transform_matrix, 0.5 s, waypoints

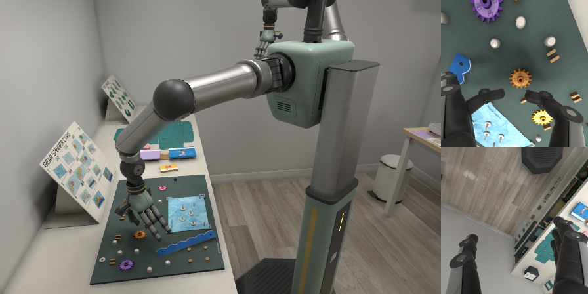R 557 -404 488, 0 0 -100, 0 100 0, 126, tips 0 -75 145, 23 74 147, 0 74 147, -23 74 147. L 259 606 47, -5 -1 -100, 97 25 -5, 30, tips 0 25 129, 23 -98 133, 0 -23 131, -23 -100 132. Base. Camera -521 987 744, 65 -63 -42, -69 -72 1
right matrix: -1.000 0.000 -0.002 0.557 0.000 1.000 0.000 -0.404 0.002 0.000 -1.000 0.488; gripper: 0.126; thumb: 0.000 -0.075 0.145; index: 0.023 0.074 0.147; middle: 0.000 0.074 0.147; ring: -0.023 0.074 0.147
left matrix: -0.252 0.967 -0.049 0.259 0.968 0.251 -0.014 0.606 -0.001 -0.051 -0.999 0.047; gripper: 0.030; thumb: 0.000 0.025 0.129; index: 0.023 -0.098 0.133; middle: 0.000 -0.023 0.131; ring: -0.023 -0.100 0.132
base: 0.000 0.000 0.000

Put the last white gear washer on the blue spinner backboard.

right matrix: -1.000 0.000 -0.002 0.557 0.000 1.000 0.001 -0.403 0.002 0.001 -1.000 0.488
left matrix: 0.101 0.993 -0.053 0.245 0.995 -0.101 0.012 0.741 0.007 -0.054 -0.999 0.041; gripper: 0.029; thumb: 0.000 0.024 0.129; index: 0.023 -0.103 0.129; middle: 0.000 -0.022 0.131; ring: -0.023 -0.102 0.129
